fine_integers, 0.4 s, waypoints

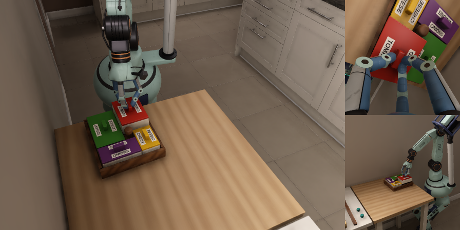R 308 -51 121, 32 -6 -95, 16 -98 12, 7, tips 0 -22 146, 6 3 146, -5 2 146. Base. Camera 1048 -93 744, -71 20 -68, 27 96 0
30841,-5122,12102,30022,2718,4777,692,0,-2241,14620,553,287,14583,-527,230,14605,0,0,0

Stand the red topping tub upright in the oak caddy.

30937,-5247,11114,30027,2717,4785,989,0,-655,13917,-1365,-762,13193,1410,-807,13200,10,-2,0
